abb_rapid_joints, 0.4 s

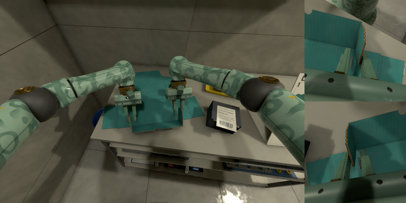R joints 91 15 -93 55 148 -130 83, 533 -139 41, -53 -5 -85, -11 99 0, 22. L joints 88 15 -88 64 145 -123 98, 506 85 42, -53 -6 -84, -11 99 0, 22. Torso joints 195. Base. Head -2 50. Camera 211 -3 512, 64 -2 -77, -3 -100 0
T_ROB_R: MoveAbsJ [91.3,14.8,-92.6,55.5,147.8,-130.0,82.6], vmax, fine, tool0;
T_ROB_R: g_MoveTo 22.3;
T_ROB_L: MoveAbsJ [88.1,15.0,-87.8,63.6,145.4,-123.0,98.4], vmax, fine, tool0;
T_ROB_L: g_MoveTo 22.3;
Set_torso [195.2];
Set_base [0.0,0.0,0.0];
Set_head [-1.8,50.0];

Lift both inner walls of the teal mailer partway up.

T_ROB_R: MoveAbsJ [95.1,24.3,-89.9,76.2,140.0,-121.9,88.1], vmax, fine, tool0;
T_ROB_R: g_MoveTo 30.3;
T_ROB_L: MoveAbsJ [92.7,21.5,-87.0,81.2,138.3,-117.0,105.5], vmax, fine, tool0;
T_ROB_L: g_MoveTo 30.2;
